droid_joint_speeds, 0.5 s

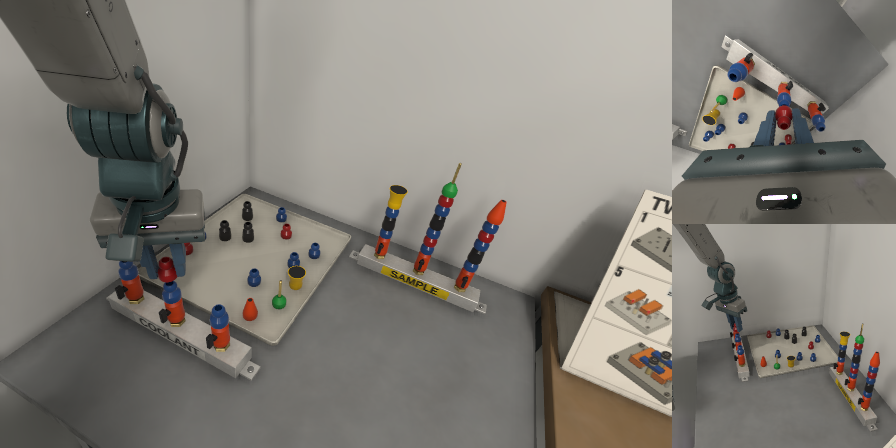R joints -8 18 10 135 -4 19 -10, 422 119 968, 13 7 -99, -52 86 -1, 23. Torso joints 580. Base. Camera 133 -151 1335, 79 14 -60, 27 -95 14

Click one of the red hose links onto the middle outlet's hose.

[-0.01, 0.09, -0.01, 0.02, -0.01, -0.12, 0.01, 1.00, 0.000, 0.000, 0.000, 0.000]
